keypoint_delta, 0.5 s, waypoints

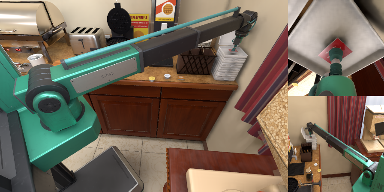R 585 409 874, 0 100 1, 81 0 -59, 0. Camera 1474, 0 68 73, 100 0 0

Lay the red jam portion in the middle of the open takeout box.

R500506501500500498500500498
